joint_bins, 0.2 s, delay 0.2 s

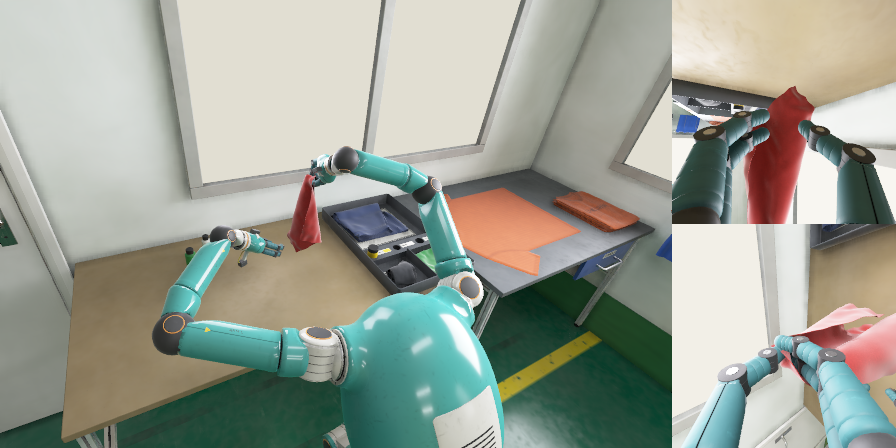R joints 157 45 -74 83 73 -92 -111, 616 3 1189, 81 2 -58, -58 0 -81, 0, tips 0 -4 146, 12 -2 144, -12 6 148. L joints 101 93 -51 107 -51 51 57, 563 167 974, 32 -76 -57, 92 39 0, 32, tips 0 25 146, 12 -24 147, -12 -24 147. Torso joints 302. Base. Camera -362 509 1727, 70 -45 -55, -49 -87 8

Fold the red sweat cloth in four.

128 128 128 128 128 128 128 0 128 128 128 128 128 128 128 128 128 130 121 130 121 132 137 118 62 128 127 128 128 129 128 128 129 128 128 128 128 128
